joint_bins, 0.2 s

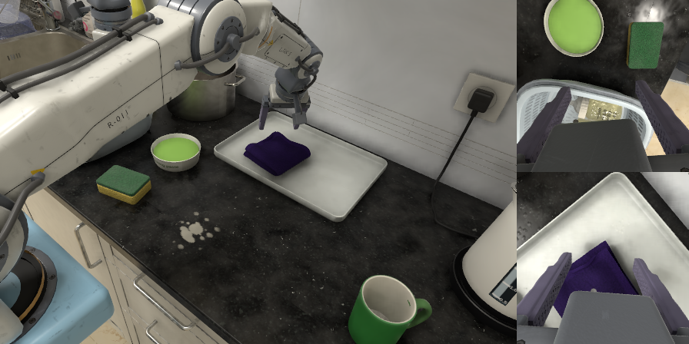R joints -2 69 50 25 44 -59, 945 -92 70, 30 31 -90, 71 -71 0, 76. L joints -11 24 112 0 45 -59, 668 113 182, 0 0 -100, -94 -34 0, 80. Torso joints 720. Camera 274 -501 561, 64 44 -64, 61 -79 7

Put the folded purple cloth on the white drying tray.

131 106 166 137 115 114 242 128 128 128 128 128 128 255 128
